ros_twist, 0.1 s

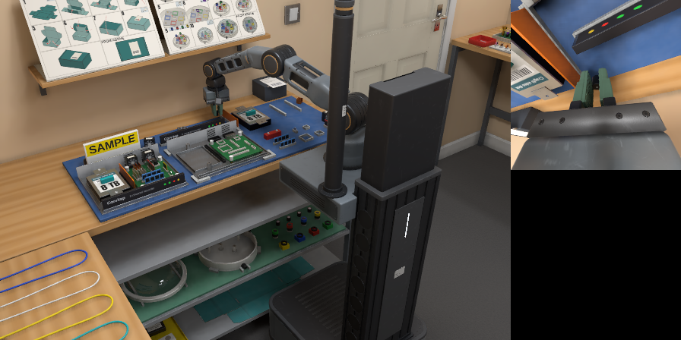R 671 154 924, 6 -1 -100, 25 97 0, 13. Base. Camera -1029 1065 1810, 72 -46 -52, -55 -83 -2

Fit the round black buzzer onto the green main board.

twist: {linear: {x: -0.203, y: 0.026, z: 0.062}, angular: {x: 0.00, y: -0.02, z: 0.24}}
gripper: {position: 0.007}
cmd_vel: {linear: {x: 0.000, y: 0.000}, angular: {z: 0.00}}
